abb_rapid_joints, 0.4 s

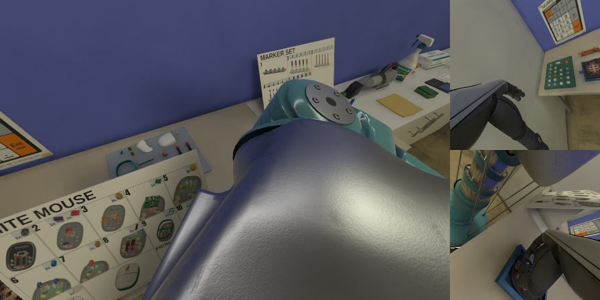R joints -66 -5 48 134 80 -62 -102, 57 -373 843, 13 -24 -96, 70 71 -8, 2, tips 18 34 106, 18 58 107, 6 44 63. L joints 8 80 33 115 82 -92 20, 399 459 1183, 0 0 -100, -100 0 0, 96, tips 15 12 123, 21 -106 124, 4 -106 125. Torso joints 347. Base. Head -69 51. Camera 82 -71 1397, 23 -59 -78, -93 -36 0
T_ROB_R: MoveAbsJ [-66.3,-5.4,47.8,134.3,80.5,-62.0,-102.2], vmax, fine, tool0;
T_ROB_R: g_MoveTo 2.2;
T_ROB_R: Set_thumb [17.6,34.0,105.7];
T_ROB_R: Set_index [18.3,58.2,107.5];
T_ROB_R: Set_middle [6.2,44.3,62.8];
T_ROB_L: MoveAbsJ [8.3,80.3,32.8,115.1,81.9,-91.8,19.6], vmax, fine, tool0;
T_ROB_L: g_MoveTo 96.0;
T_ROB_L: Set_thumb [15.1,12.0,123.1];
T_ROB_L: Set_index [21.2,-105.7,124.2];
T_ROB_L: Set_middle [4.1,-106.2,125.3];
Set_torso [346.7];
Set_base [0.0,0.0,0.0];
Set_head [-68.9,51.1];

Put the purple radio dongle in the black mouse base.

T_ROB_R: MoveAbsJ [-66.0,-5.2,47.7,133.2,80.8,-61.9,-103.0], vmax, fine, tool0;
T_ROB_R: g_MoveTo 0.0;
T_ROB_R: Set_thumb [17.8,37.9,103.7];
T_ROB_R: Set_index [19.3,52.2,104.5];
T_ROB_R: Set_middle [6.2,45.2,62.8];
Set_base [0.0,0.1,0.0];
